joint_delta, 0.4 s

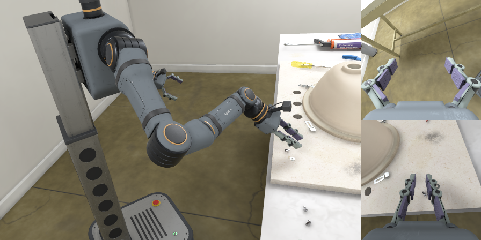R joints -18 61 118 11 -67 -86, 494 -470 76, 59 -44 -67, -76 -59 -28, 23. L joints -34 47 113 67 -21 118, 440 268 -19, 72 -40 -57, -67 -63 -39, 106. Torso joints 688. Camera -148 -1025 694, 34 77 -53, 88 -47 -11

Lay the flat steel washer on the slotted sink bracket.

R259585518118609656500 L500500500497499503500
